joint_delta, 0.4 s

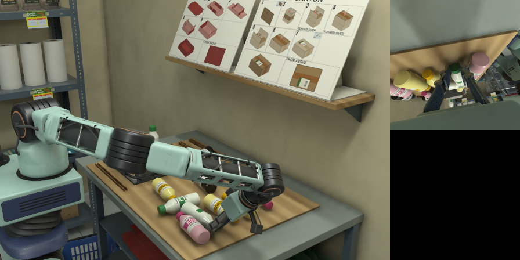R joints 78 87 66 68 -40 87 61, 424 -277 38, -8 64 -76, -99 -12 0, 26. Torso joints 438. Base. Camera -231 -1136 726, 53 78 -34, 83 -56 -1

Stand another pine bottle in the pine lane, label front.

R522443535603436430470474 T501 B500500500
